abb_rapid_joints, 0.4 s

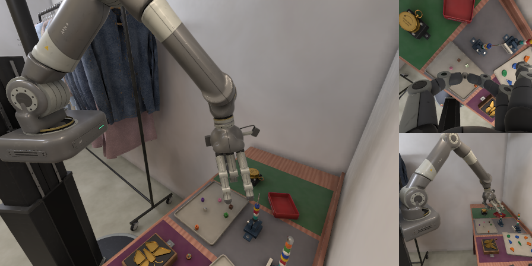R joints -6 37 -9 102 -6 36 72, 663 -40 1048, 18 -8 -98, 7 -99 9, 8, tips 0 -18 158, 30 114 166, 0 14 160, -30 114 166. Torso joints 913. Base. Camera 588 -534 1431, -6 90 -42, 100 6 0
MoveAbsJ [-5.5,36.8,-9.4,102.0,-6.3,35.8,72.4], vmax, fine, tool0;
g_MoveTo 8.4;
Set_thumb [0.0,-18.2,158.2];
Set_index [30.3,113.5,166.1];
Set_middle [0.0,13.6,160.4];
Set_ring [-30.3,113.6,165.9];
Set_torso [913.2];
Set_base [0.0,0.0,0.0];

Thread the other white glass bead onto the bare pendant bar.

MoveAbsJ [-6.4,41.4,-15.3,90.7,-6.7,46.0,81.1], vmax, fine, tool0;
g_MoveTo 0.0;
Set_thumb [0.0,-16.7,157.3];
Set_index [30.3,113.9,165.5];
Set_middle [0.0,11.0,159.4];
Set_ring [-30.3,113.3,166.1];
Set_base [-0.1,0.0,0.0];
